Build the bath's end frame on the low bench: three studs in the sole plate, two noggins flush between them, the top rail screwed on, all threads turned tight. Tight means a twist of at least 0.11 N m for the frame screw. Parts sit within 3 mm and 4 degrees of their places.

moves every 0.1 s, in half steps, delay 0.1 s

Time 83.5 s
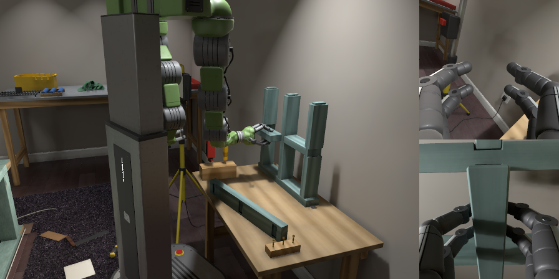C518 R579618647595500531500600500028t518479646i518523646m482523646r482479646e509585558 L459628675542506591587467462046t518531647i518469646m482469646r482531647e464576567

hold
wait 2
R502498498
R514498503
R525498508
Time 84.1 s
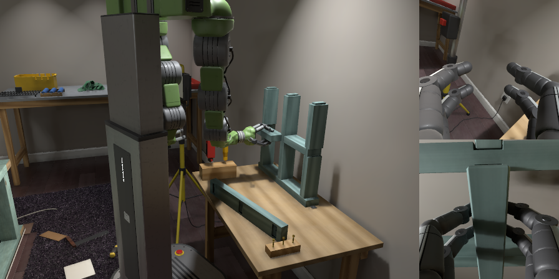C518 R580618647595500531500600500028t518479646i518523646m482523646r482479646e510585559 L459628675542506591587467462046t518531647i518469646m482469646r482531647e464576567

R531496510
R533498509
R533498511
R531498509
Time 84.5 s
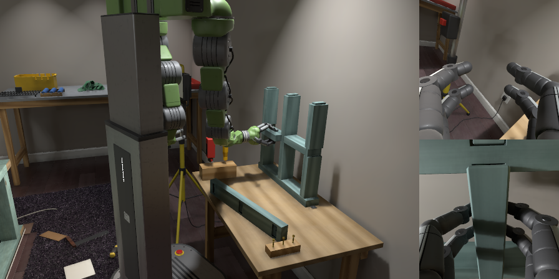C518 R587618650595500531500600500028t518479646i518523646m482523646r482479646e513583563 L459628675542506591587467462046t518531647i518469646m482469646r482531647e464576567

R529496508
R528498506t500520492i501468486m501469486r501530487
R516498503t500507498i500488497m500489497r500511497
R504498500t500499500i500501500m500500501r500499500
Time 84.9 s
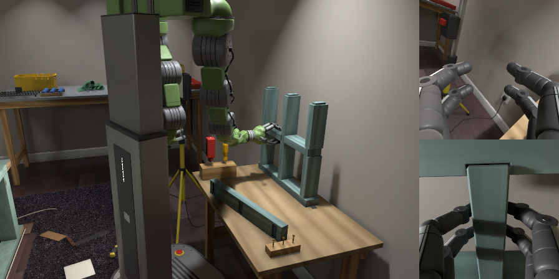C518 R593618651595500531500600500028t518479646i518523646m482523646r482478646e516581566 L459628675542506591587467462046t518531647i518469646m482469646r482531647e464576567

Rt500499500i500501500m500501500r500499500
Rt500498500i500501500m500501500r500499500
Rt500498500i500501500m500501500r500498500
Rt500494500i500505500m500504500r500494500
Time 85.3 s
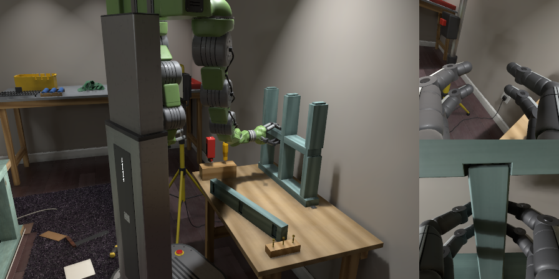C518 R594618652595500531500600500033t518476646i518526647m482526647r482476646e516581567 L459628675542506591587467462046t518531647i518469646m482469646r482531647e464576567

Ri500506499m500505499r500494500
Rt500496500r500495500
Rt500498500i500502500m500502500
hold
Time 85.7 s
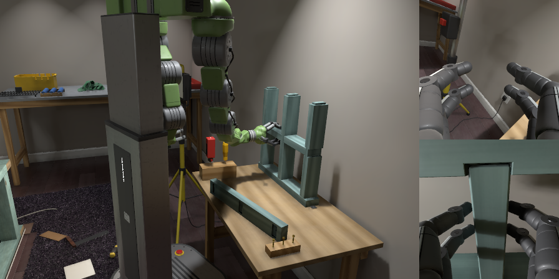C518 R594618652595500531500600500044t518471646i518531646m482530646r482471646e516581567 L459628675542506591587467462046t518531647i518469646m482469646r482531647e464576567

Rr500499500
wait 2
R479498492
R455498484
R438500477
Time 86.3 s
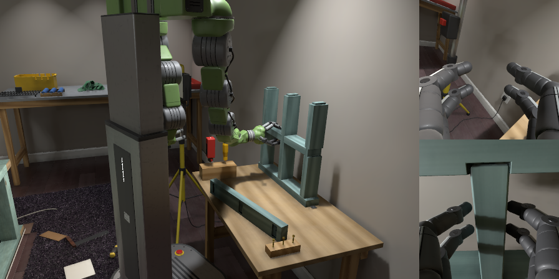C518 R589618650595500531500600500046t518470646i518531647m482531647r482469646e514583564 L459628675542506591587467462046t518531647i518469646m482469646r482531647e464576567

R432498475500500500500
R431508462495500508500
R436516453491500515500
R448522446488500523500
